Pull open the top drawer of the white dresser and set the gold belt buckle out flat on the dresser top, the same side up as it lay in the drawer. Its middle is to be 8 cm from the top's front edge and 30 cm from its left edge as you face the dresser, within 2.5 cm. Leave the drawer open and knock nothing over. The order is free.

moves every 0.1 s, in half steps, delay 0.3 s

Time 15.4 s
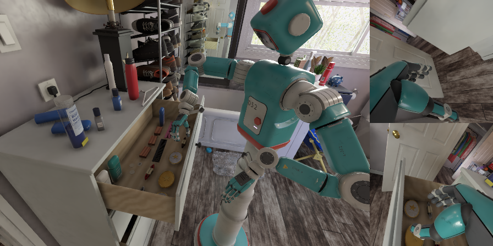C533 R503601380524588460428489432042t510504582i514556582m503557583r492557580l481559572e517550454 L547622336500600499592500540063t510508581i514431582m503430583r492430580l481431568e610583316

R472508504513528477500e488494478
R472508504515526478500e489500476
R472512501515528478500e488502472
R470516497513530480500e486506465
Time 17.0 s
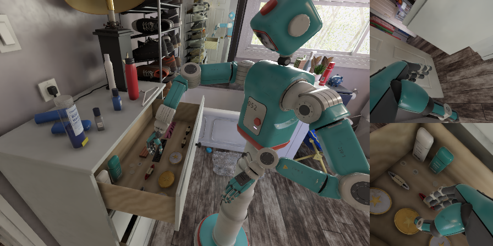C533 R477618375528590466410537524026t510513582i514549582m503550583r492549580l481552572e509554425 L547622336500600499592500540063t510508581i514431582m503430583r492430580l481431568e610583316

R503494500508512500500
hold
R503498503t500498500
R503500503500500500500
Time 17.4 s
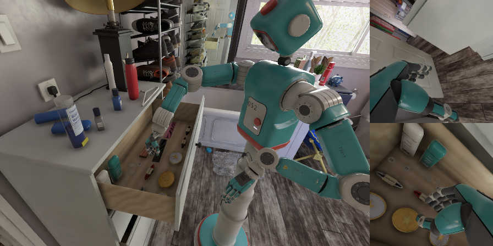C533 R476618373525592471416536541022t510516582i514547583m503548583r492549580l481551572e510555417 L547622336500600499592500540063t510508581i514431582m503430583r492430580l481431568e610583316

hold
R503498503
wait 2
R503496506
hold
R503498506
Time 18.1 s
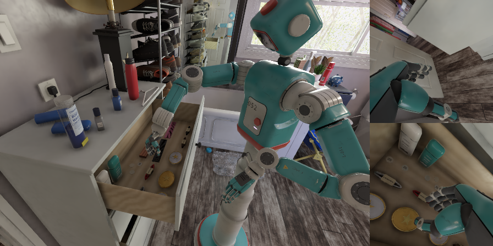C533 R476617373525593472417535542026t510513582i514549583m503548583r492549580l481551572e510555416 L547622336500600499592500540063t510508581i514431582m503430583r492430580l481431568e610583316

hold
hold
hold
R504504501 L503504503
R504518501e502538504 L503518503e505528513
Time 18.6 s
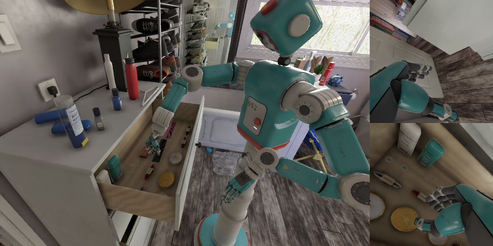C533 R476617373525593472417535542026t510513582i514549583m503548583r492549580l481551572e510555416 L547622336500600499592500540063t510508581i514431582m503430583r492430580l481431568e610583316

R503534503e503570511 L501534501e508550518
R502546504e503584511 L501546501e508560521
R502552504e507582504 L500552503e506560520
R502548504e506572503 L500548503e503556517
R503540503500500500500e504562501 L501540501e503550511
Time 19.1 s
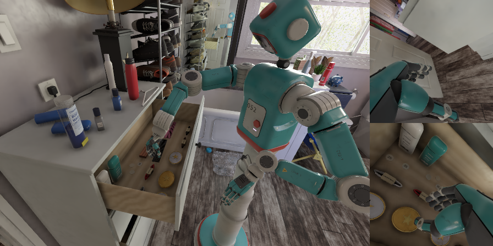C533 R477621373525593472417536542026t510513582i514549583m503548583r492549580l481551572e510562418 L547626336500600499592500540063t510508581i514431582m503430583r492430580l481431568e611588318

R503536503e503558500 L504536501e502548510
R503536503e503560500 L501538501e502550510
R503538503e504564498 L501540501e502552513
R503540500e507568498 L501538501e503554517
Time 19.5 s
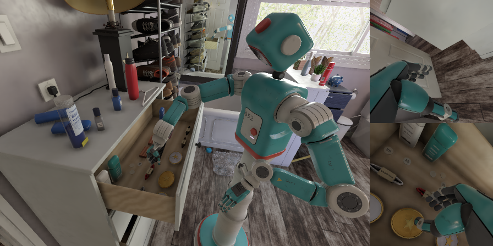C533 R476631373525593472417535542026t510513582i514549583m503548583r492549580l481551572e511577419 L547635336500600499592500540063t510508581i514431582m503430583r492430580l481431568e613600322

R503532500e507566498 L501530501e502554516
R503516503e507552498 L503518503e502542516
Re506528497 Le500522511
hold
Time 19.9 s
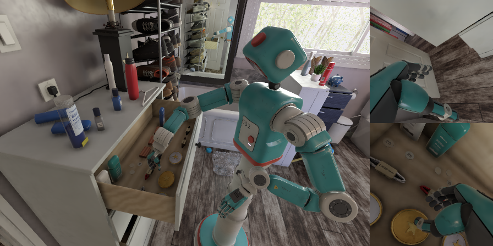C533 R477640373525593472417536542026t510513582i514549583m503548583r492549580l481551572e512590420 L547644336500600499592500540063t510508581i514431582m503430583r492430580l481431568e614610325

L501500501
hold
hold
hold
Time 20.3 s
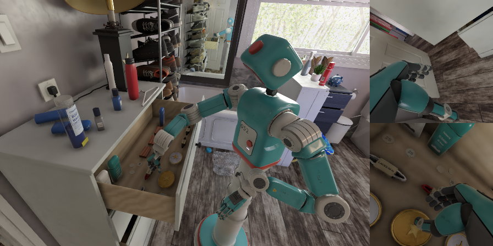C533 R477642374525593472417536542026t510513582i514549583m503548583r492549580l481551572e513597421 L547647336500600499592500540063t510508581i514431582m503430583r492430580l481431568e615615327

Re493484496
Re486466498
R501498501e484460496
Re487460493
Re488460489
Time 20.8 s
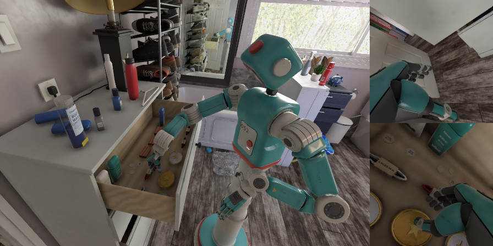C533 R477642373525593472417535542026t510513582i514549583m503548583r492549580l481551572e513596421 L547647336500600499592500540063t510508581i514431582m503430583r492430580l481431568e615615327

R503500503e490458485
Re492460482
Re495464479
Re499462477
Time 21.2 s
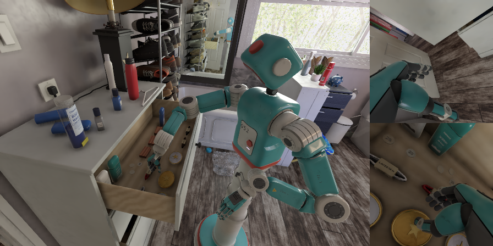C533 R477642373525593472417535542026t510513582i514549583m503548583r492549580l481551572e510588420 L547647336500600499592500540063t510508581i514431582m503430583r492430580l481431568e615615327

Re502462474
Re503466467
Re508468471
Re506480473
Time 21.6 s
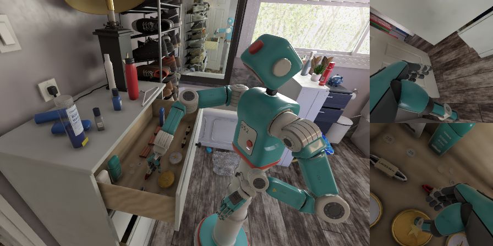C533 R477642373525593472417536542026t510513582i514549583m503548583r492549580l481551572e508579417 L547647336500600499592500540063t510508581i514431582m503430583r492430580l481431568e615615327

hold
hold
hold
hold
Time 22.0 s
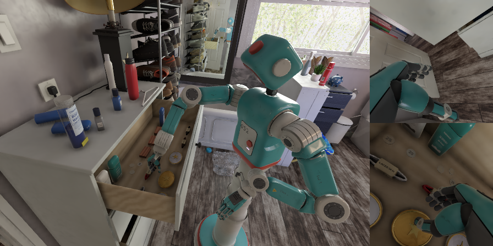C533 R477642373525593472417536542026t510513582i514549583m503548583r492549580l481551572e509572411 L547647336500600499592500540063t510508581i514431582m503430583r492430580l481431568e615615327

R504514507500498500500
R506528511501496499500e497532506
R506538514501494499500e499538507
R506540514503494500500e500542506
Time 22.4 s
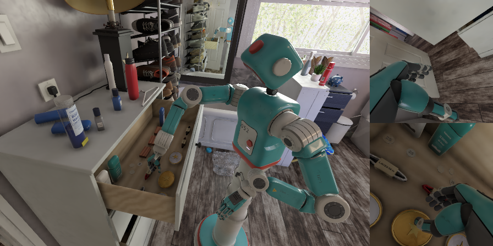C533 R477642373525593472417536542026t510513582i514549583m503548583r492549580l481551572e510572411 L547647336500600499592500540063t510508581i514431582m503430583r492430580l481431568e615615327

R506536511e503538503
R506528508501498499500e504532501
R504514507500498500500
hold
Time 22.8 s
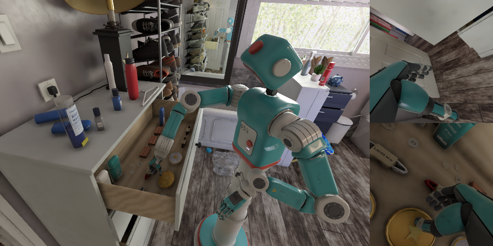C533 R477651375527593475415536539026t510513582i514549583m503548583r492549580l481551572e509578412 L547647336500600499592500540063t510508581i514431582m503430583r492430580l481431568e615616327

R503500503
hold
hold
hold
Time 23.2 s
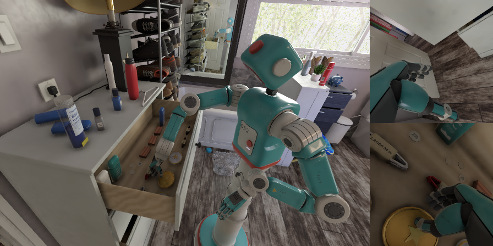C533 R478654376527593475415536538026t510513582i514549583m503548583r492549580l481551572e510582413 L547647336500600499592500540063t510508581i514431582m503430583r492430580l481431568e615615327

R503506503
R503514503
R504516501
R507512501500498497500e504524501
R516506501495498490500e500522511
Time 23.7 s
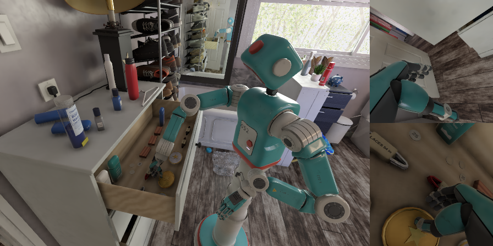C533 R478655376527593475415535539026t510513582i514549583m503548583r492549580l481551572e510582412 L547647336500600499592500540063t510508581i514431582m503430583r492430580l481431568e615615327

R524500501491498480500e499516518
R531496499486498474500e499512521
R535496497485496469500
R535496497486496471500
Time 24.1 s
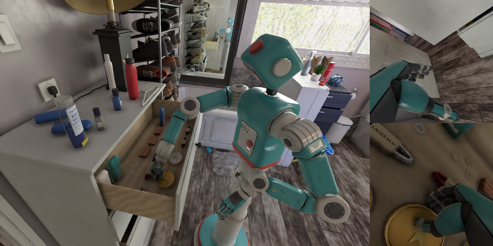C533 R480657376532591474416540537026t510513582i514549583m503548583r492549580l481551572e510586413 L547647336500600499592500540063t510508581i514431582m503430583r492430580l481431568e615615327

R531496499488496475500
R524496501492498485500
R520498499
R516494498
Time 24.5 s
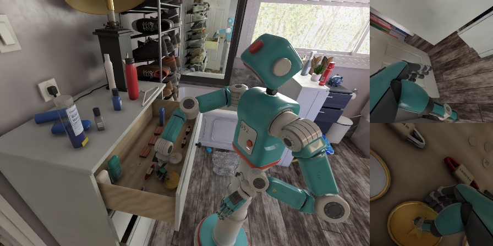C533 R486656375551579466426560530026t510513582i514549583m503549583r492549580l481551572e510588417 L547647336500600499592500540063t510508581i514431582m503430583r492430580l481431568e615615327

R513490498
hold
hold
Rm500496499
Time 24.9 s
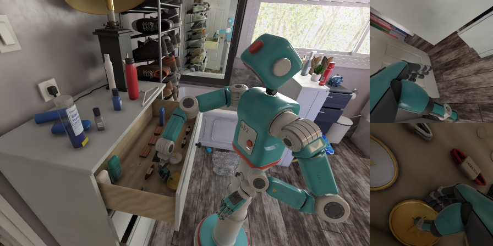C533 R490656374554576465429564528027t510513582i514549583m503551583r492550581l481551572e510588419 L547647336500600499592500540063t510508581i514431582m503430583r492430580l481431568e615615327

Rr500497499
Rm500495499
R508498500m500495499r500497499
R510498498m500494499r500497500
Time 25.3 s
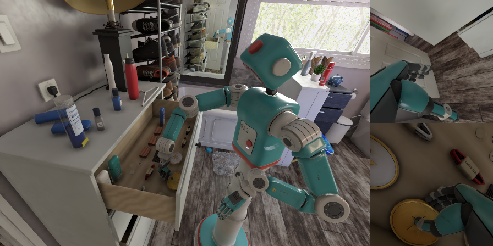C533 R490655374554576465428564528027t510513582i514549583m503552583r492551581l481551572e510587420 L547647337500600499592500540063t510508581i514431582m503430583r492430580l481431568e615615327

R510498498r500496500
hold
Rm500495499
R506500500
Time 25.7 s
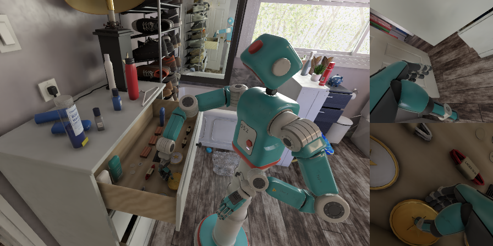C533 R490655374554576465428564528027t510513582i514549583m503551583r492550580l481551572e510587420 L547647337500600499592500540063t510508581i514431582m503430583r492430580l481431568e615615327

Rr499498500
hold
R508498500
R511498500
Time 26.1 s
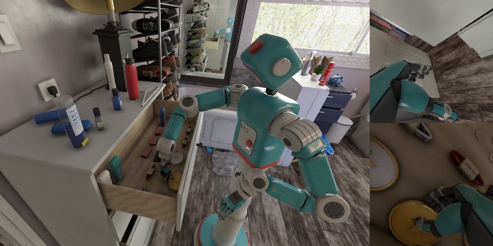C533 R491655374554576465428564528026t510513582i514549583m503549583r492549580l481551572e510587420 L547647337500600499592500540063t510508581i514431582m503430583r492430580l481431568e615615327

hold
hold
Rm499494499r501497499
hold
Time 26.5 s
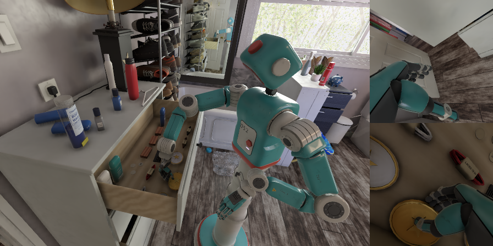C533 R491655374554576465428564528026t510513582i514549583m503550583r491550581l481551572e510587420 L546647337500600499592500540063t510508581i514431582m503430583r492430580l481431568e615615327

Rm499493499r501496499
R508498500499502499500
R510494498497502497500m500492498
R510492498496502493500
R510490498494500489500m500491498
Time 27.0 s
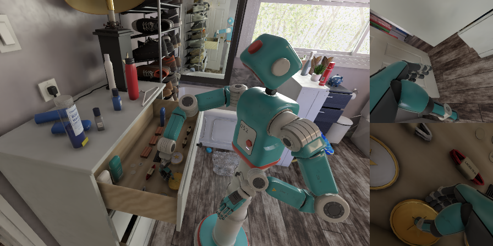C533 R491655374554576465428564528027t510513582i514549583m502551583r492550580l481551572e509587420 L546647337500600499592500540063t510508581i514431582m503430583r492430580l481431568e615615327

R508490500494500486500r500495499
R508490500494498483500
R508490500491498480500
R508490500489498479500m501492498
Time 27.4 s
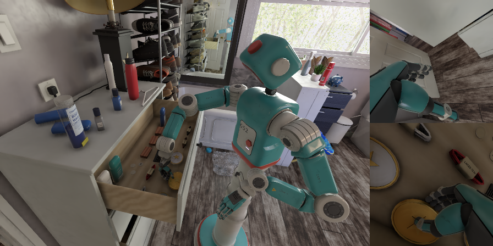C533 R491654374556574462430566527027t510513582i514549583m502551583r492550580l481551572e509587422 L546647337500600499592500540063t510508581i514431582m503430583r492430580l481431568e615615327

R508492500489498479500m501494499r500499500
R506494500489498476500m501498500r500501501
R504498501491498480500m500501501r500503501
Rm500503502r500503501
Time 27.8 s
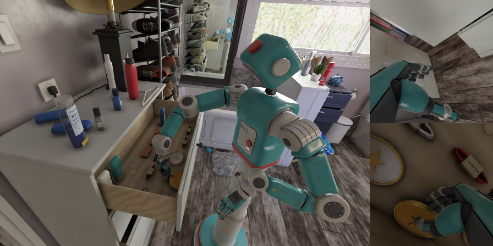C533 R491652374565565459438576522024t510513582i514549583m502545582r492546579l481551572e510589422 L547647337500600499592500540063t510508581i514431582m503430583r492430580l481431568e615615327

Rm499504502
Rm499504501
Rm499503501
Rm500502500
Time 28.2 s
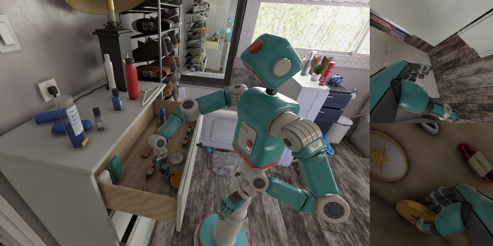C533 R492651374573552457449585516023t510513582i514549583m503543581r492547580l481551572e511592420 L547647336500600499592500540063t510508581i514431582m503430583r492430580l481431568e615615327

Rm500501500
hold
hold
hold
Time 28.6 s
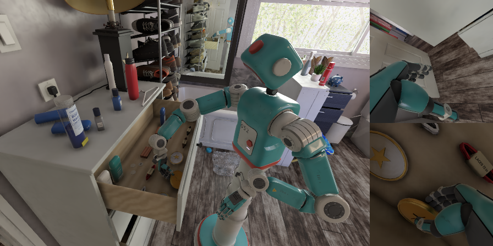C533 R492651374573552457449585516025t510513582i514549583m502548583r492549581l481551572e511592420 L547647336500600499592500540063t510508581i514431582m503430583r492430580l481431568e615615327

hold
hold
R510500504503500506500
R517502508505500510500
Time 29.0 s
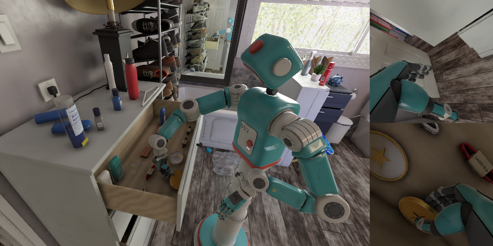C533 R492651374573552457449585516026t510513582i514549583m502549583r492549581l481551572e511592420 L547647336500600499592500540063t510508581i514431582m503430583r492430580l481431568e615615327

R523504511505502510500
R522504509504502507500
R514502505
R507498504500500503500
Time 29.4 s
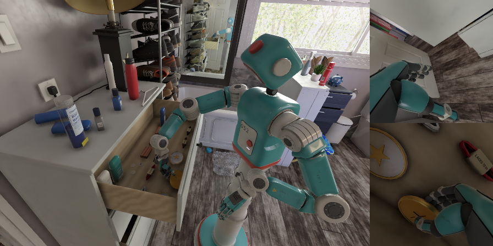C533 R493651375572555458446583517026t510513582i514549583m502549583r492549581l481551572e511591422 L547647336500600499592500540063t510508581i514431582m503430583r492430580l481431568e615615327

R503498503
Rt500505500i500495500m500494500r500494500l500496500
hold
Rt500505500i500495500m500494500r500494500l500496500
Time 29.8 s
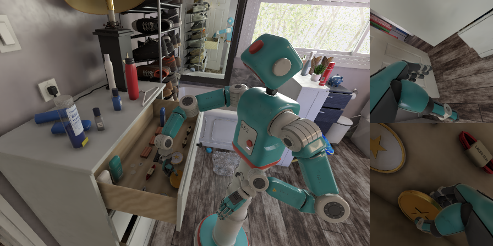C533 R496652376569558458444581519026t510513582i514549583m502549583r492549581l481551572e510590425 L547647336500600499592500540063t510508581i514431582m503430583r492430580l481431568e615615327

Rt500504500i500495500m500494499r500494500l500495500
Rt500504500i500495500m500494499r500494500l501495500
Rt500504500i500495500m500494500r500494499l501494500
Rt500504500i500495500m500495500r500494499l500494500
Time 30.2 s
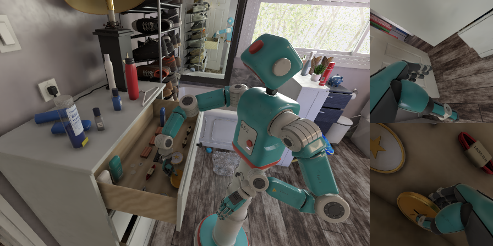C533 R496652376569559458443580519018t510517582i514545583m502545583r492545581l481547572e510590425 L547647336500600499592500540063t510508581i514431582m503430583r492430580l481431568e615615327

Rt500499500i500495500m501500500r500499499l500494500
Rt500500499i500494499l500494500
Rt501510498i500497499m500497499r500499500l500494500
Rt502521493i500493497m500493498r500498499l500496500
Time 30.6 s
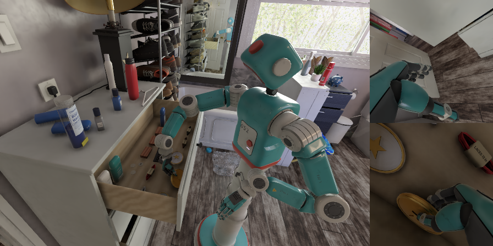C533 R496652376569559458443580519009t510520583i514539583m502539583r492538581l482540573e510590425 L547647336500600499592500540063t510508581i514431582m503430583r492430580l481431568e615615327

Rt503529486i499489494m500491496r500497499l501497499
Rt503528485i499486493r501497499
Rt502527486i500484492m501491495l501497499
Ri501483492m501490495l501498499
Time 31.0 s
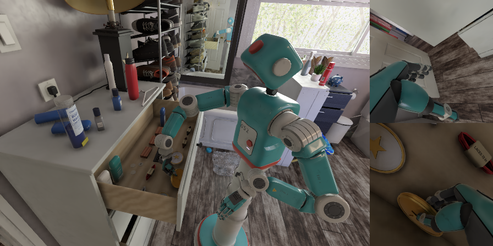C533 R496652376569559458443580519007t510521583i514538583m502538583r492537580l481535573e510590425 L547647336500600499592500540063t510508581i514431582m503430583r492430580l481431568e615615327

Rt501526486
Rr500498499l502499499
hold
R504494501501496499500
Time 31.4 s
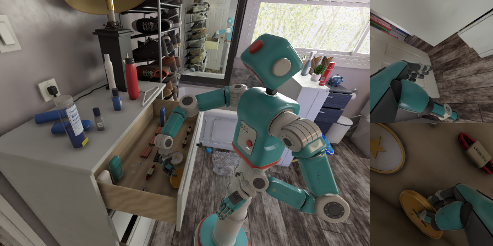C533 R495652376569559458443580519006t512523582i513539583m502537583r492536580l481533572e510590425 L547647336500600499592500540063t510508581i514431582m503430583r492430580l481431568e615615327

R500488503503492500500t500526486l501500500
R496482504501486501500
R490474507501478501500
R488468510504472501500
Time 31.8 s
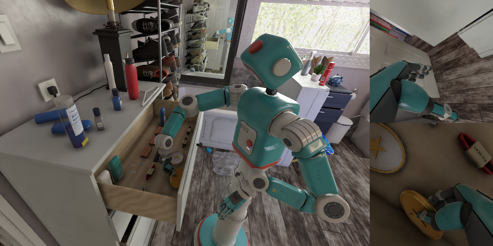C533 R496652376570559459443580519005t511522582i513538583m500537583r492536580l482533572e510590425 L547647336500600499592500540063t510508581i514431582m503430583r492430580l481431568e615615327

R485462510506468503500
R483460512507464504500
R482460513507462504500t499526486m503490495r500499500l499499500
R483462515507462504500
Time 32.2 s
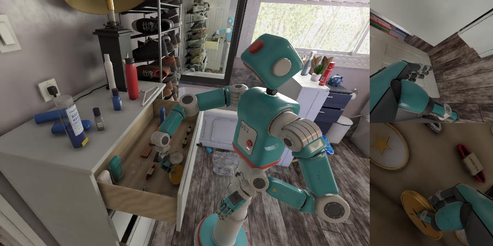C533 R494648377574560468441580513005t511522582i513539583m500537583r492536579l483533572e509587423 L547647336500600499592500540063t510508581i514431582m503430583r492430580l481431568e615615327

R483464515506462503500
R483466515506462503500t498526486m500491495l501498499
R486468515504462504500
R488468513503462503500
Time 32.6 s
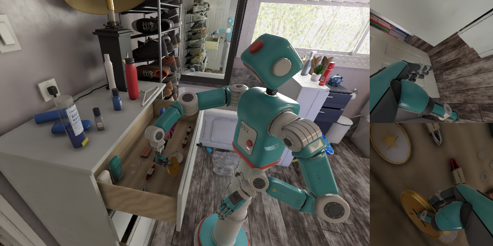C533 R489639380577563494437577499006t511522582i513538583m504537583r492536580l482533572e509584419 L547647336500600499592500540063t510508581i514431582m503430583r492430580l481431568e615615327

R488470513504462501500
R488470513504460501500r500498499l502499499
R489470515504460501500
R491468513504462501500
